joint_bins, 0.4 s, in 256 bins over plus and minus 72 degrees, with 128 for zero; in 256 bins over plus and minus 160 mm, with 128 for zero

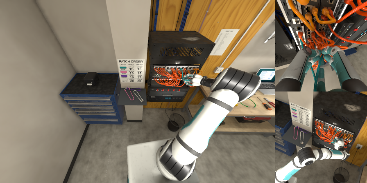R joints 52 36 92 79 66 112, 623 -366 1278, 84 38 -39, -54 66 -52, 15, tips 0 -12 144, 15 -5 146, 9 13 147, -10 15 147, -13 -2 144. Torso joints 866. Base. Camera 17 172 1813, 68 -10 -72, -15 -99 0

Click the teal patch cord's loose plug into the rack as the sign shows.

128 128 128 128 128 128 34 128 125 129 128 128 128 128 128 128 128 127 127 125 125 130 128 128 128 128
